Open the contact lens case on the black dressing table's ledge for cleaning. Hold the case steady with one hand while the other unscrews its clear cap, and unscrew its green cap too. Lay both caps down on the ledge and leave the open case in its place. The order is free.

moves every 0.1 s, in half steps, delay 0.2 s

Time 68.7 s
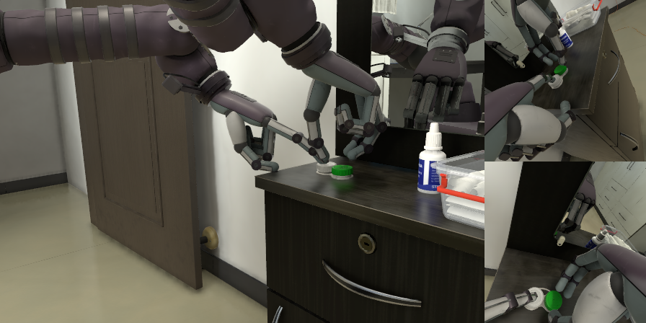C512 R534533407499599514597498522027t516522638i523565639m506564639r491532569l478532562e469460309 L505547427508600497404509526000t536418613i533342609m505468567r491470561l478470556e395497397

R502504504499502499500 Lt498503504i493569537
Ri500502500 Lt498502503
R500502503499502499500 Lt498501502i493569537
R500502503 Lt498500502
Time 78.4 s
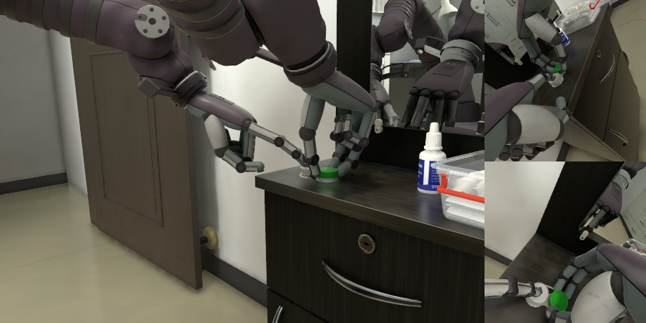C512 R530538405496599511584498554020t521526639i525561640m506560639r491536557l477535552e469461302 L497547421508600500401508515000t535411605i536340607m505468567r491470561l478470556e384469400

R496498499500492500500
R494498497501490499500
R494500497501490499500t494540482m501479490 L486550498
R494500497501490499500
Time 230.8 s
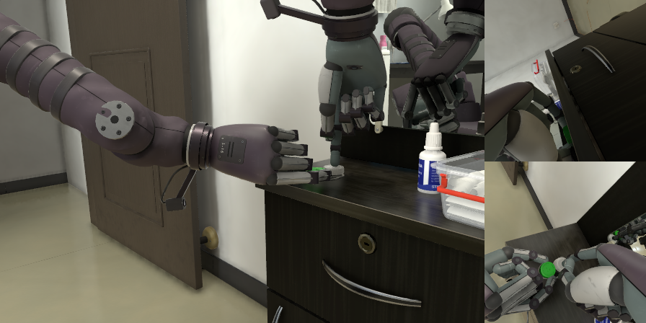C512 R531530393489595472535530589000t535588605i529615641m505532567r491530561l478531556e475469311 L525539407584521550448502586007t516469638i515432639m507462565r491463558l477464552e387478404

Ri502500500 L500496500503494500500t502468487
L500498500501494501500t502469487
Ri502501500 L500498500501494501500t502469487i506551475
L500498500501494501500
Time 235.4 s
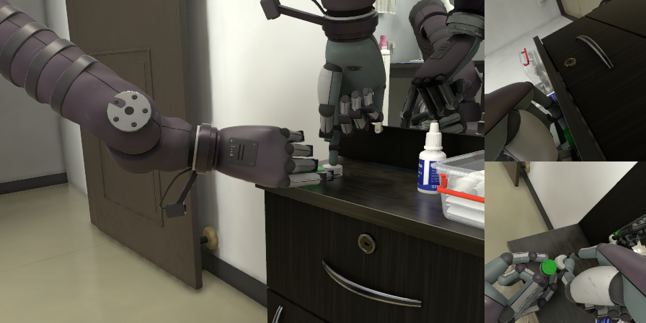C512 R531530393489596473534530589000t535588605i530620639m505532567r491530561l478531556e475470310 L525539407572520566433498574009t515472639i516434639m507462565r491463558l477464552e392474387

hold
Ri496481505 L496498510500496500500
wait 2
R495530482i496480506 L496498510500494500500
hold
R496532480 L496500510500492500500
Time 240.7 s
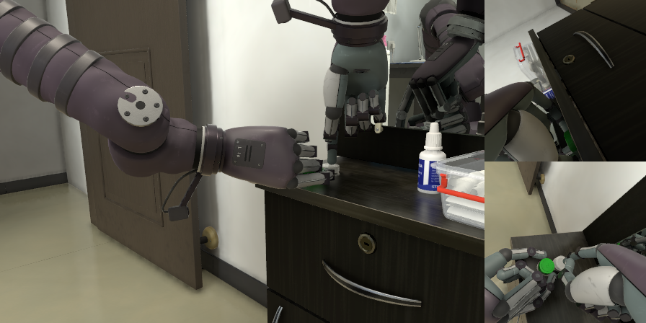C512 R534531395495597476519525595000t535588605i530620639m505532567r491530561l478531556e477473311 L526539407567521571428497569016t515481640i514436641m507462566r491464559l477464552e394474381

L497498497494492492500m500502508r500502506l501503506
Ri499494502 L497496497494492492500m500503509r500502507l501503507
Ri499493503 Lm500501509r500501507l501502507
Lm500500506r500501505l500501504
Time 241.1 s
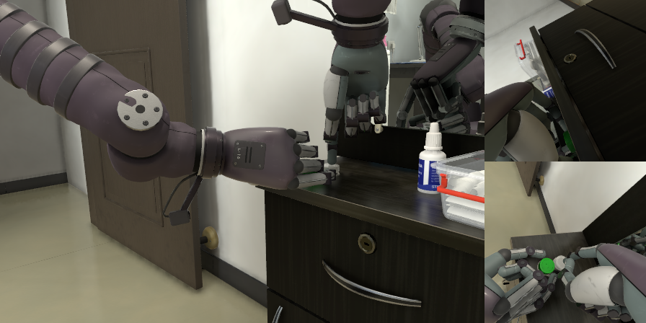C512 R534532394495597477519523595000t535588605i530620639m505532567r491530561l478531556e477473309 L525539407566520572426501567018t515482640i514434641m507464571r491466563l477467556e394475381

Lr500501504
Ri499492503 Li501501500m500500502l500500501
Ri498492503 Ll500500501
Ri498491503
Lt500495500i500505500
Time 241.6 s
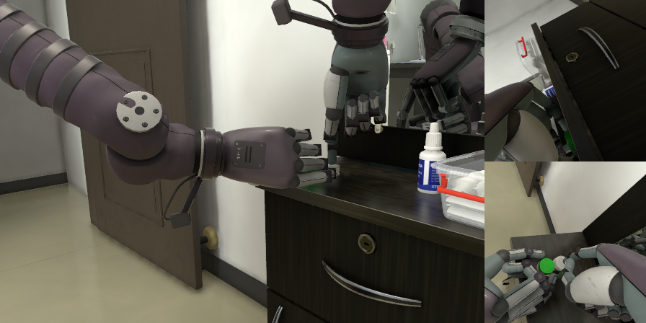C512 R534532394495597477519523595000t535588605i530620639m505532567r491530561l478531556e477473309 L525539407565520573425503566018t515482640i515434641m507465579r491468570l478468562e394475380

R497520492i498490503 L501496499
Lt500495500i500505500
R498524490i499490504 Lt500494499i500508498
R497524489 Lt502478494i503522491m500500497r500500497l500500498
R497526489i499490504 Lt503463487i504535482m500500496r500500496l500500497
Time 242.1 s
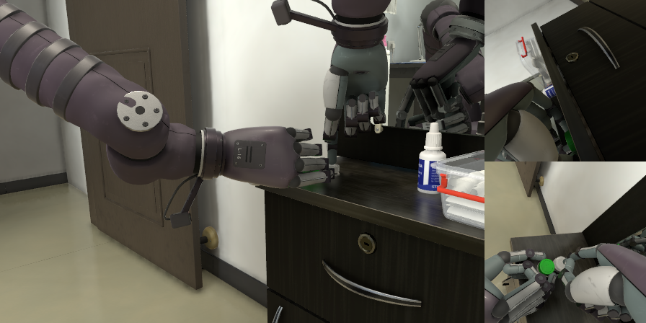C512 R534532395495597478519523595000t535588605i529619639m505532567r491530561l478531556e477473309 L525539407565520573425503566013t515480640i515438641m507465580r491468570l478468563e394475380

Lt504458484i505539478m500500496
Ri498489504 Lt504459484i504540478m500500496r500499496l500499497
Lm500500496l500499497
Lm500500496r500499497l500499497
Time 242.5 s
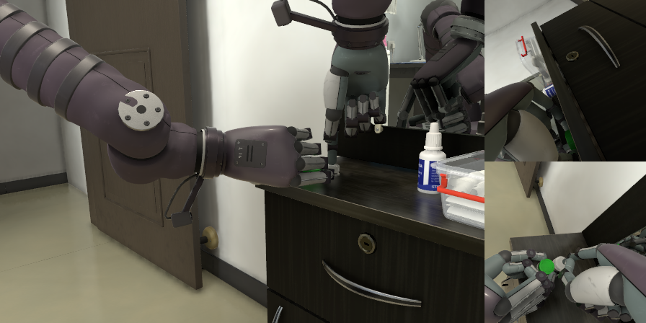C512 R534532395495598479519522596000t535588605i530619640m505532567r491530561l478531556e477473309 L526539407565520573425503566009t515477639i517439640m507465576r491468566l478468560e394475380

Li506540477m500500496r500499497l500499497
Ri498490503
Lm500500496r500499497l500499497
hold
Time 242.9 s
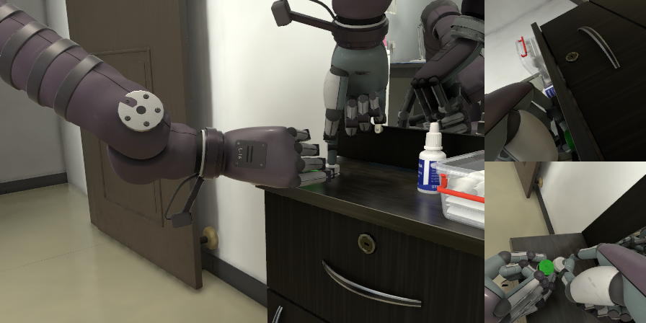C512 R534532395495598479519522596000t535588605i530618640m505532567r491530561l478531556e477473308 L525539407565520573425503566009t515476639i515439640m507465571r491466563l478467556e394475380

Lm500499497r500499497l500499497
hold
hold
L499496499500498500500m500498499r500499499l499499500
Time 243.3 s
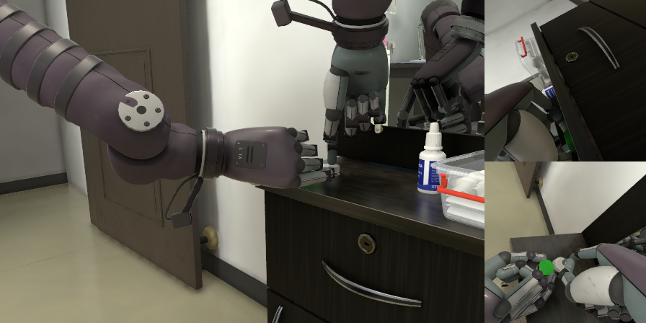C512 R534532395495598479519522596000t535588605i530618640m505532567r491530561l478531556e477473308 L525539407565520573425503566009t515476639i514439640m507464567r491465559l477465553e394475380

L497496500500496500500
L497496500500494500500
R498526487 L499498501500494500500
R496526486 L499498501500494500500
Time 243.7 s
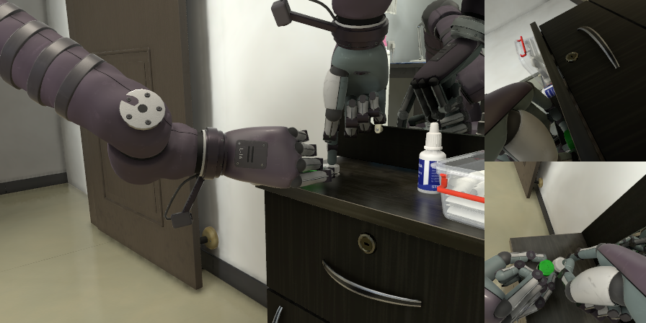C512 R534532395495598479519522596000t535588605i530618640m505532567r491530561l478531556e477473308 L525539407564520574424503565010t515476639i514439640m507462565r491464557l477464552e394475379

Ri498490503 L499498501500494500500
hold
Ri498489503
L496498502500498500500
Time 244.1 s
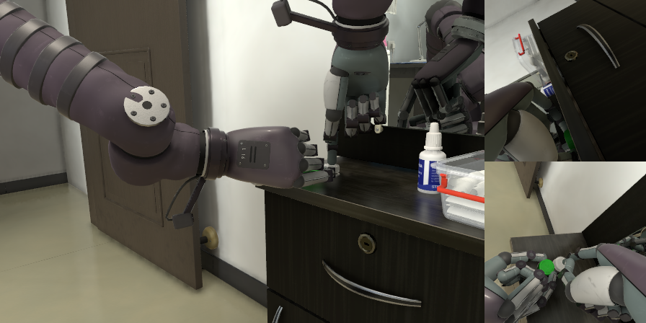C512 R534532394495598479519521596000t535588605i530619640m505532567r491530561l478531556e477473308 L526539407562520576422502563010t515476639i514439640m507462565r491464557l477464552e395476377

Ri498488503
hold
Ri498487504
L499498501500498500500
Ri497487504 L499498501500496500500
R498526487 L497498503501494501500
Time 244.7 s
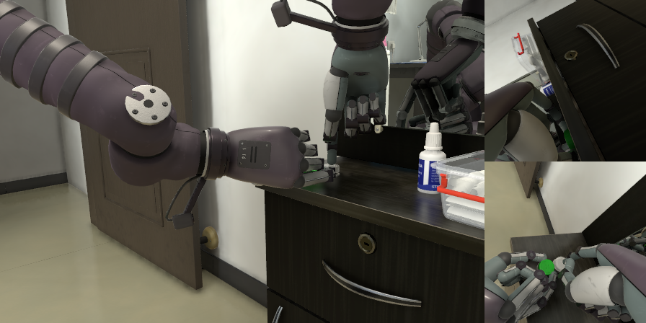C512 R534532394495598479519522596000t535588605i530618639m505532567r491530561l478531556e477473308 L525539407561521576422502562010t515476639i514439640m507462565r491464557l477464552e395476377

Ri497486505 L497498503501494501500
R496526486 L497498503501492501500
L497498503500492500500
R498528485
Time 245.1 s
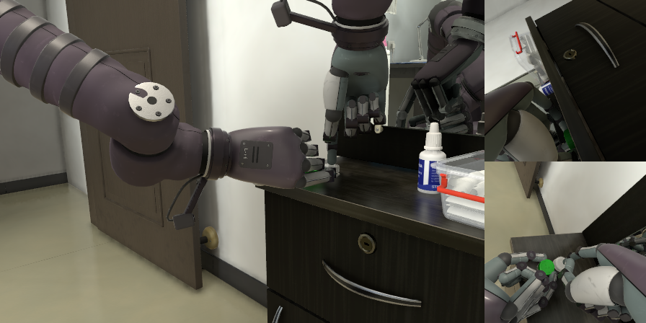C512 R534532394495598479519521596000t535588605i529618639m505532567r491530561l478531556e477473308 L525539407559521578420501560010t515475639i514439640m507462565r491464557l477464552e396476375

Ri498486505
hold
Ri498485505
hold
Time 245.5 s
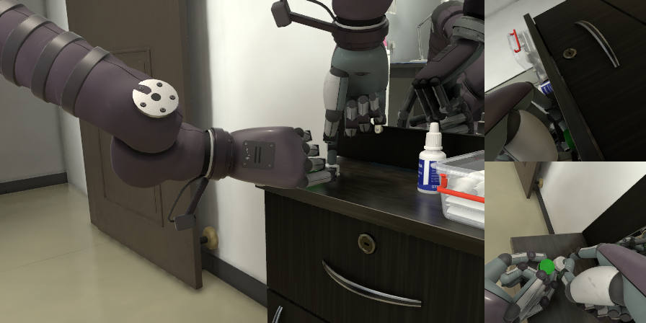C512 R534532394495598479519521596000t535588605i530619640m505532567r491530561l478531556e477473308 L525539407558521579419501559010t515475639i514439640m507462565r491464557l477464552e396477374

Ri497484505
hold
L497498506500496500500
Ri497483505 L497498506500494500500
L497498506500492500500t503461484i506541478
L497500506500492500500
R498526485 L496500507500492500500
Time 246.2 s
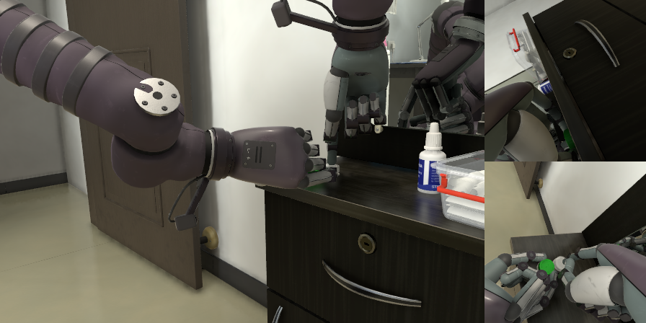C512 R534532394495598480519521596000t535588605i530619640m505532567r491530561l478531556e477473308 L525539407557521580418501558010t515475639i514438640m507462565r491464557l477464552e396477374

Ri497482505 L496500507501492501500
hold
hold
hold
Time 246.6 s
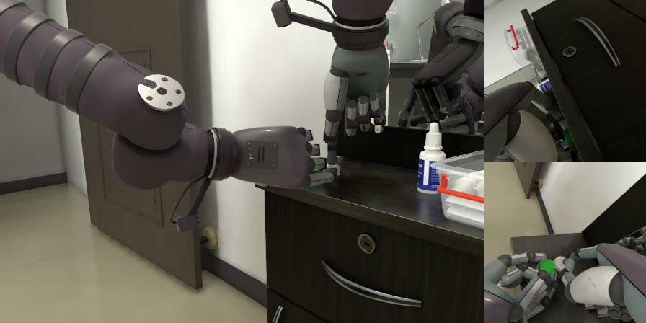C512 R534532394495598480519521596000t535588605i530619640m505532567r491530561l478531556e477473308 L525539407554521581417501555010t515475639i516438640m507462565r491464557l477464552e396478372

Ri496481505
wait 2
Ri497480506 L495500506501496499500
L495500506501494499500
R501528484 L493500507500492500500t505463484i505542478
L492500506500492500500
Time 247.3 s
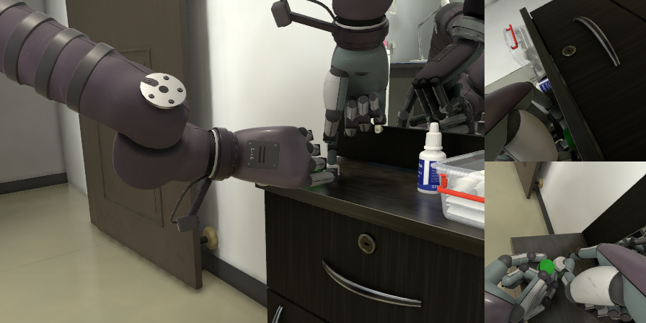C512 R534532394495598480519521596000t535588605i529619640m505532567r491530561l478531556e477473308 L525539407554521582416501555009t515474639i516437640m507462565r491464557l477464552e397478372

R502528486i496479505
L492500506500494500500
Lt504465486
hold
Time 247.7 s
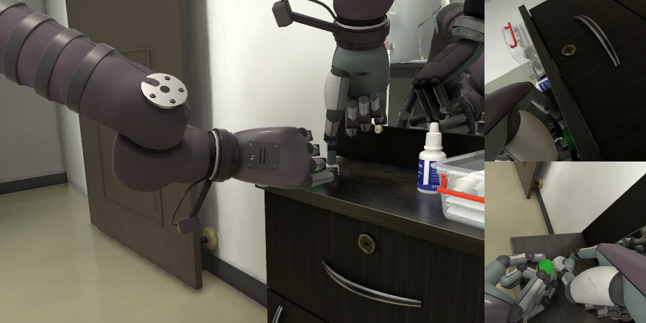C512 R534532394495598480519521596000t535588605i531618640m505532567r491530561l478531556e477473308 L525539407552520583415501553009t515473638i515436640m507462565r491464557l477464552e397478371

Ri494480505
hold
hold
L495498506501496499500
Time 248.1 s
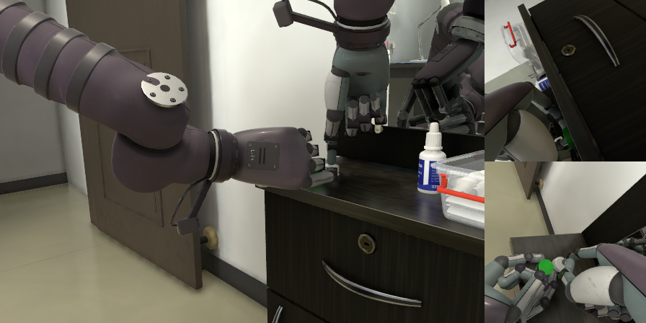C512 R534532395495598480518521596000t535588605i530617640m505532567r491530561l478531556e477474308 L525539407551521584414501552009t515472638i515435640m507462565r491464557l477464552e397478371

R502528483 L495498506500494500500
R502528483483502501500 L493498507500492500500t504466486i506546477
hold
R502528483i494481505 L493498507500494500500
L493500507500494500500
hold
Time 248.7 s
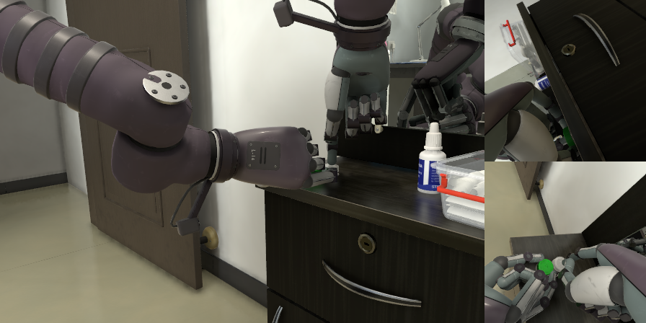C512 R534532395495598480518521596000t535588605i530617640m505532567r491530561l478531556e477474308 L524539407549521585413501550009t515472638i516434640m507462565r491464557l477464552e397479370

hold
Ri493482506
hold
hold
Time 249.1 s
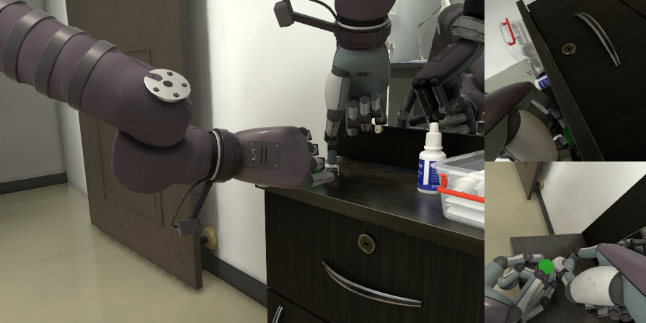C512 R534532395495598480518521596000t535588605i530617640m505532567r491530561l478531556e477474308 L524539407548521585413501549008t515471638i516434640m507462565r491464557l477464552e397479370

Ri493483505
R503528484i493481505
L493500507501494499500
Ri493481504 L493500507501492499500
Ri493482504 L493500507501490499500
R505528483i493484504
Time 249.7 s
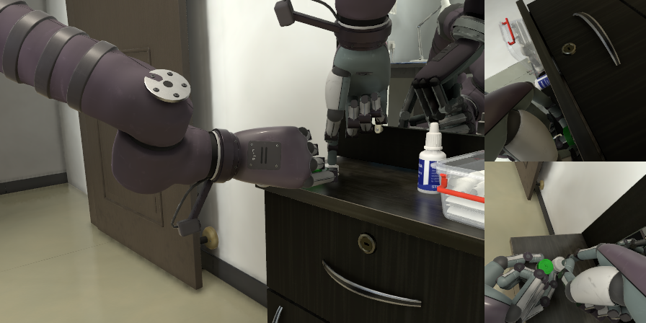C512 R534532395495598480517520596000t535588605i530617641m505532567r491530561l478531556e477474308 L524539407548520586412502548008t515471638i516433640m507462565r491464557l477464552e397479370

L490500508499492499500
L490500508499492499500t504469487i505547477
Ri492484504
hold
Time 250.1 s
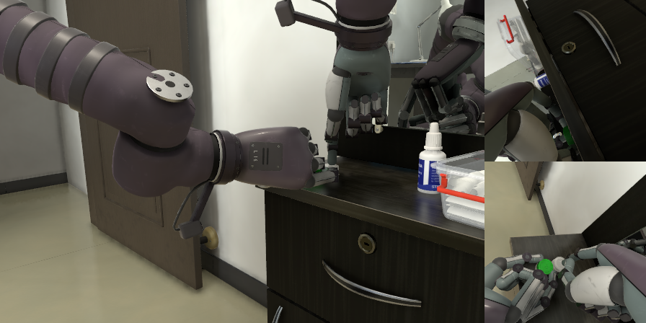C512 R534532395495598480517521596000t535588605i530616641m505532567r491530561l478531556e477474309 L524539407545520587411503546008t515470638i516432640m507462565r491464557l477464552e397480369

Li506549475
Ri495488503
Ri498494502 L497500503
Ri502510498
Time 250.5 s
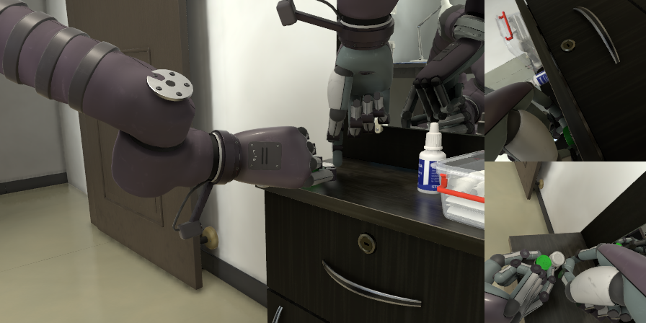C512 R535535393494597477518523595000t535588605i523602644m505532567r491530561l478531556e477475309 L523539409543520588410503544008t515471638i515433640m507462565r491464557l477464552e397480370

Ri502512497
Ri503513496
Ri504511497
Ri504511497 Lt503471488i506543480
